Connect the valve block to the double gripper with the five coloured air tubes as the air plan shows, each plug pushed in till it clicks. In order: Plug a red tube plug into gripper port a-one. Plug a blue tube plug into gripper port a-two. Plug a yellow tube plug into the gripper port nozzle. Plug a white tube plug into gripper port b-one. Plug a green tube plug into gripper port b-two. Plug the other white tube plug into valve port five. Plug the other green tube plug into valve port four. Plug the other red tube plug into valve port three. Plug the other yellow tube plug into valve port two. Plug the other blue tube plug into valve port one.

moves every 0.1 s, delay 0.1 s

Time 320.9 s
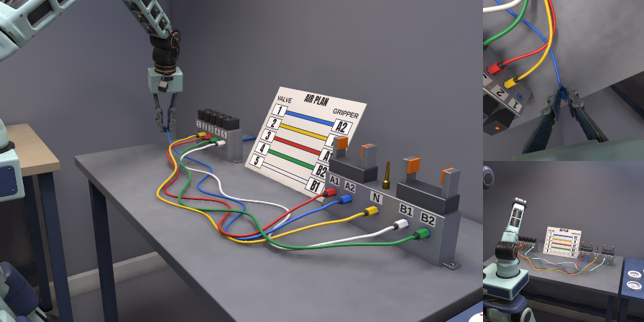C518 R440581602493596526403500474016e418470513

R507492500500520500500
R507494499500520500500
R506497499499519500500
R506498499500519500500
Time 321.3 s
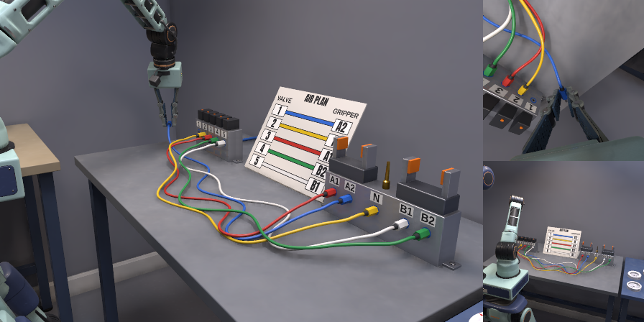C518 R443578602501596527400500504016e412467514

R506499499500520500500
R506500499500519499500
R506500499500519499500
R506500498500520500500
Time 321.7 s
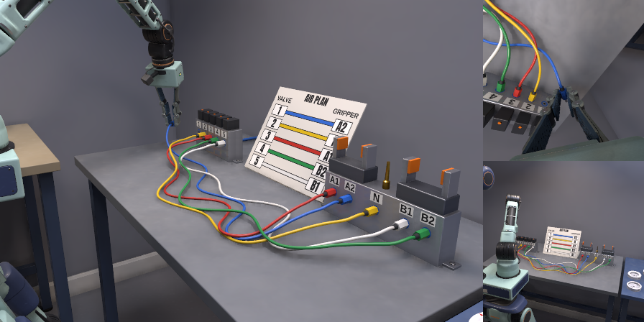C518 R446578602509596526405500532016e407465516

R506501498500520500500
R506503500499519500500
R505505501499519500500
R505507500500519499500
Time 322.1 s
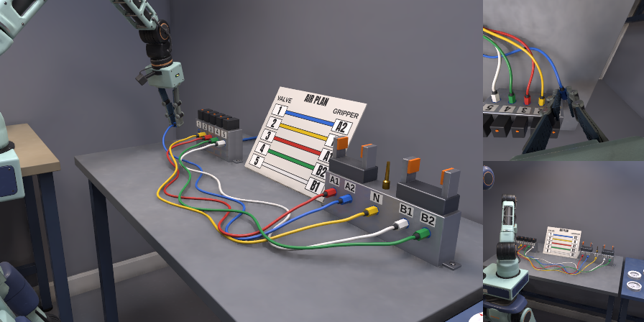C518 R448579601515596522419500558016e401466521

R506508500500519499500
R506510501500519499500
R508512503500518500500
R510512505500515500500
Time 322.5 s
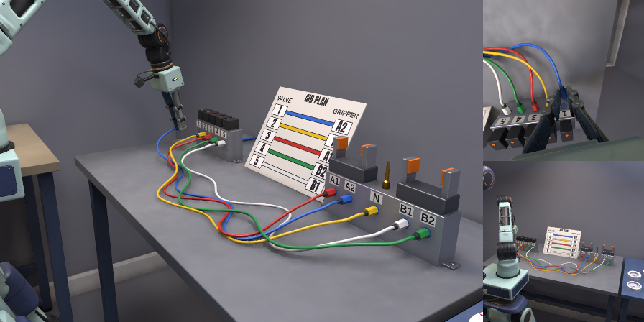C518 R451583601522596517439500579016e397470527

R511510506500509500500
R510508506
R507504503501501499500
hold
